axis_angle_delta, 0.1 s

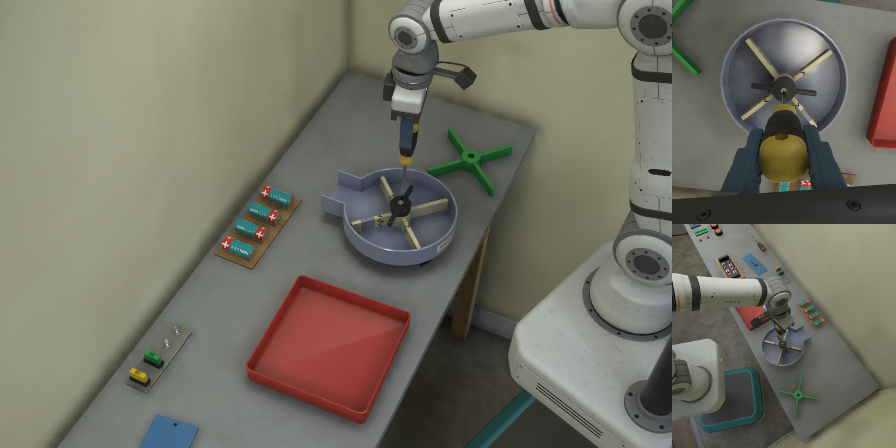R 488 112 269, 0 0 -100, -53 85 0, 31. Base. Camera -208 954 1268, 48 -46 -75, -69 -72 0

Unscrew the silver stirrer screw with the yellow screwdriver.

position: 0.0 0.0 -0.5; rotation: 0.40 -0.89 -0.23 0.1; gripper: 0.0
base: 0.0 0.0 0.0
